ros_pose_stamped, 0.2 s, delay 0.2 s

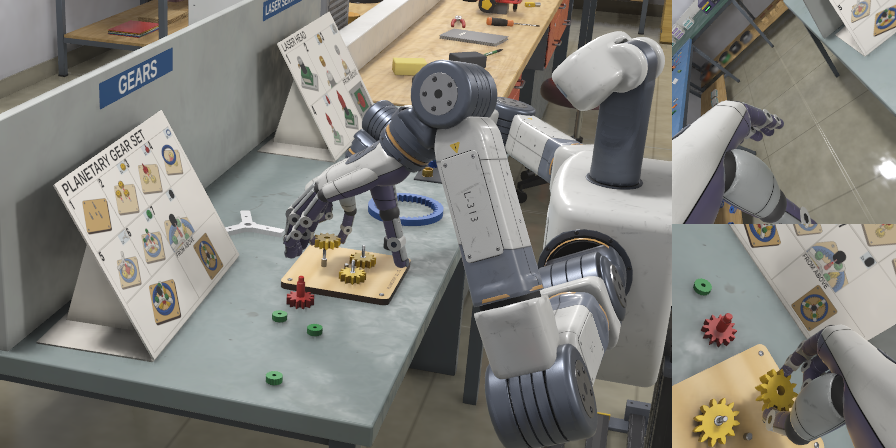R 521 -173 81, -1 0 -100, 87 50 -1, 22, tips 15 22 124, 15 71 125, 7 45 62, -10 43 56, -22 42 51. L 322 457 339, 0 0 -100, -100 0 0, 96, tips 15 12 123, 21 -106 124, 4 -106 125, -13 -107 122, -28 -104 102. Camera 42 1581 828, 24 -90 -37, -96 -27 5
right_pose: {position: {x: 0.5209, y: -0.1727, z: 0.0813}, orientation: {x: -0.502, y: -0.865, z: 0.002, w: 0.002}}
right_gripper: {position: 0.0215}
right_thumb: {thumb_x: 0.0152, thumb_y: 0.0218, thumb_z: 0.1242}
right_index: {index_x: 0.0154, index_y: 0.0714, index_z: 0.1251}
right_middle: {middle_x: 0.0065, middle_y: 0.0452, middle_z: 0.0624}
right_ring: {ring_x: -0.0104, ring_y: 0.0426, ring_z: 0.0560}
right_little: {little_x: -0.0219, little_y: 0.0416, little_z: 0.0508}
left_pose: {position: {x: 0.3217, y: 0.4574, z: 0.3389}, orientation: {x: 0.707, y: -0.707, z: 0.001, w: 0.001}}
left_gripper: {position: 0.0960}
left_thumb: {thumb_x: 0.0151, thumb_y: 0.0120, thumb_z: 0.1231}
left_index: {index_x: 0.0211, index_y: -0.1057, index_z: 0.1242}
left_middle: {middle_x: 0.0040, middle_y: -0.1062, middle_z: 0.1253}
left_ring: {ring_x: -0.0125, ring_y: -0.1069, ring_z: 0.1215}
left_little: {little_x: -0.0281, little_y: -0.1044, little_z: 0.1022}

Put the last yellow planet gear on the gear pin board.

right_pose: {position: {x: 0.5319, y: -0.2018, z: 0.0744}, orientation: {x: -0.495, y: -0.869, z: 0.001, w: 0.003}}
right_gripper: {position: 0.0060}
right_thumb: {thumb_x: 0.0171, thumb_y: 0.0431, thumb_z: 0.1182}
right_index: {index_x: 0.0180, index_y: 0.0503, index_z: 0.1191}
right_middle: {middle_x: 0.0066, middle_y: 0.0444, middle_z: 0.0629}
right_ring: {ring_x: -0.0106, ring_y: 0.0428, ring_z: 0.0558}
right_little: {little_x: -0.0215, little_y: 0.0416, little_z: 0.0508}
left_pose: {position: {x: 0.3219, y: 0.4574, z: 0.3389}, orientation: {x: 0.707, y: -0.707, z: 0.000, w: 0.001}}
